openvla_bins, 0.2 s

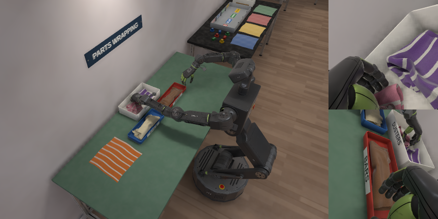R 199 -224 1986, 1 68 73, -88 34 -32, 42, tips 15 18 124, 21 75 125, 4 75 125, -13 76 122, -28 78 109. L -224 -64 1958, -17 48 86, 59 75 -30, 31, tips 15 -24 124, 21 -70 125, 4 -70 125, -12 -70 122, -28 -74 109. Base. Camera 1407, -1 -69 -73

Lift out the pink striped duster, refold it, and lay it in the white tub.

128 128 128 128 128 128 112 128 128 128 128 128 128 128 128 128 128 128 128 128 128 128 128 128 129 128 128 128 61 128 125 128 128 132 128 128 131 128 128 131 128 128 131 128 128 128 128
